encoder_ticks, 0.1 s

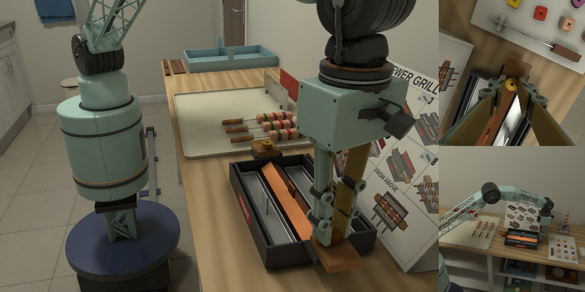R joints 65 52 61 0 67 11, 449 -895 103, -1 1 -100, -97 -25 0, 26. Torso joints 16. Base. Camera 188 -1305 482, 17 88 -45, 98 -21 -3
2786,2642,2745,2046,2810,2169,26,16,0,0,2048

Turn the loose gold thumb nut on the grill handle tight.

2785,2641,2747,2044,2805,2403,0,16,0,0,2048
